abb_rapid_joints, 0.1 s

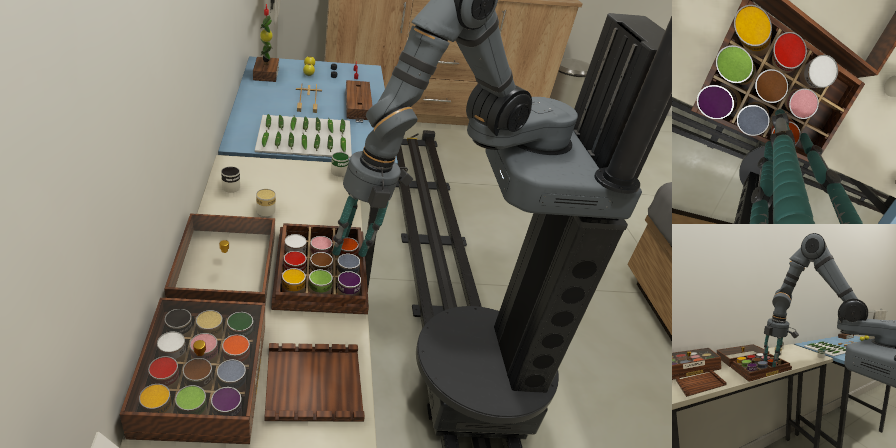R joints -30 -4 28 129 -21 17 -28, 489 250 56, 18 3 -98, 95 -28 16, 51. Torso joints 733. Base. Camera 560 1183 802, -4 -80 -60, -100 -1 7
MoveAbsJ [-30.2,-3.8,28.1,128.7,-21.2,16.6,-27.8], vmax, fine, tool0;
g_MoveTo 51.4;
Set_torso [733.1];
Set_base [0.0,0.0,0.0];

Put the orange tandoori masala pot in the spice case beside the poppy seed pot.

MoveAbsJ [-30.2,-3.8,28.1,128.7,-21.2,16.6,-27.9], vmax, fine, tool0;
g_MoveTo 56.6;
